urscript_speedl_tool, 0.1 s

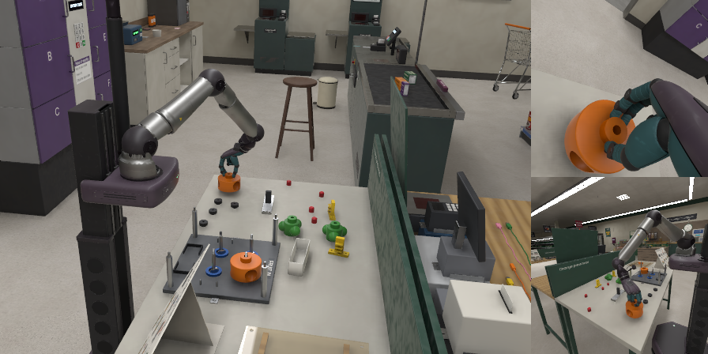R -126 882 2013, 0 100 0, -88 0 47, 26, tips 14 26 124, 24 68 125, 6 67 125, -10 40 60, -21 40 55. Base. Camera 964, 1 40 91, 100 -4 0

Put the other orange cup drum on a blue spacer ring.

speedl(in_tool([0.126, -0.114, -0.112, 0.00, 0.00, 0.71]), a=5)
rq_move(224)
set_thumb([0.000, 0.000, 0.000])
set_index([0.000, 0.000, 0.000])
set_middle([0.000, 0.000, 0.000])
set_ring([0.000, 0.000, 0.000])
set_little([0.000, 0.000, 0.000])
set_base([0.000, 0.000, 0.00])
